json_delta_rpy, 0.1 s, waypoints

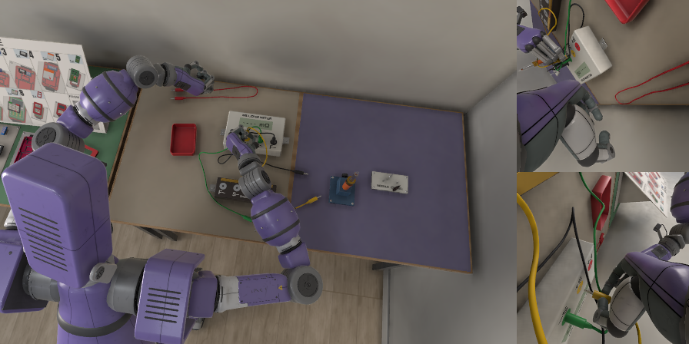R 591 -279 88, 88 -27 -40, 29 96 0, 0, tips 19 36 105, 18 57 109, 7 45 62, -10 43 56. L 745 -124 147, 86 -37 -35, 50 71 49, 10, tips 18 -29 107, 18 -65 108, 7 -43 74, -10 -40 66. Base. Camera 121 -371 1068, 33 4 -94, 14 -99 1

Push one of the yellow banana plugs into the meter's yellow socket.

{"right": {"position": {"x": -8.5, "y": -4.3, "z": -1.0}, "rotation": {"roll": -0.1, "pitch": -0.3, "yaw": 0.0}, "thumb": {"thumb_x": 1.7, "thumb_y": 17.3, "thumb_z": -10.3}, "index": {"index_x": 5.0, "index_y": -19.6, "index_z": -14.2}, "middle": {"middle_x": 0.0, "middle_y": -0.3, "middle_z": 0.2}, "ring": {"ring_x": 0.0, "ring_y": -0.2, "ring_z": 0.1}}, "left": {"position": {"x": -0.7, "y": -0.1, "z": 0.1}, "rotation": {"roll": -0.1, "pitch": 0.1, "yaw": 0.4}, "thumb": {"thumb_x": 0.0, "thumb_y": 0.7, "thumb_z": 0.1}, "index": {"index_x": -0.3, "index_y": -0.3, "index_z": 0.3}, "middle": {"middle_x": 0.0, "middle_y": -0.1, "middle_z": 0.0}, "ring": {"ring_x": 0.0, "ring_y": 0.0, "ring_z": 0.1}}, "base": {"forward": -0.3, "left": -0.3, "turn_left": 0.0}}
